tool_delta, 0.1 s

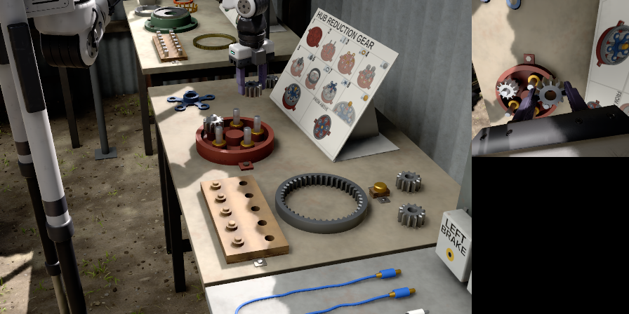R 35 598 1408, 0 100 1, 86 -1 51, 53. Base. Camera 726, -1 50 87, 100 1 0

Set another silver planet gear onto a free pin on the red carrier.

R451481502500500502488 B500500500
